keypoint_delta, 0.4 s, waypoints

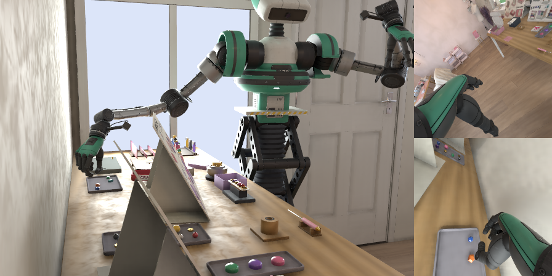R -388 342 1314, 0 100 0, -28 0 -96, 9, tips 17 29 106, 18 64 108, 7 44 74, -10 40 66, -21 39 60. L 649 -48 1352, 0 100 0, -21 0 98, 96, tips 15 12 123, 21 -106 124, 4 -106 125, -13 -107 122, -28 -104 102. Base. Camera 391, 0 15 99, 100 -1 0

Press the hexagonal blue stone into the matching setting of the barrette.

R500533499500499503500500503t500500500i500499500m500500500r500500500l500500500 L500500500 B500500500
